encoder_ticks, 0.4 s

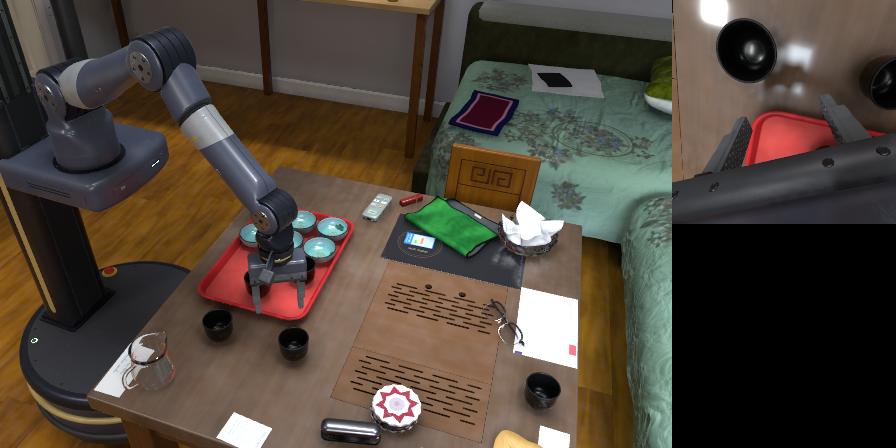R joints 13 72 57 -4 49 47, 629 -141 86, 2 -5 -100, -84 -54 1, 76. Torso joints 460. Base. Camera 1055 -883 930, -30 74 -60, 92 38 1
2195,2862,2701,2007,2609,2578,76,460,0,0,2048

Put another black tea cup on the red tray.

2237,2986,2418,2042,2792,2402,76,460,0,0,2048
